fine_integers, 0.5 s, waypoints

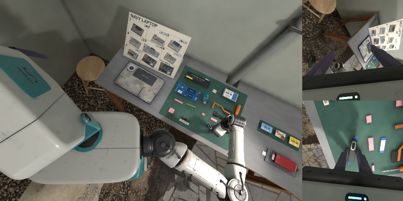R 142 -611 14, 0 0 -100, 65 -76 0, 30. L 445 368 261, 29 -60 -74, 47 -59 66, 128. Base. Camera 22 -188 940, 32 -3 -95, -2 -100 3
14174,-61132,1354,-29483,-10826,39,3047,44468,36805,26141,22993,7372,1256,12800,0,0,0

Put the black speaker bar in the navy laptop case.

14072,-61129,1761,-29567,-10602,82,1047,44467,36807,26144,23052,7339,1253,12800,4,1,1
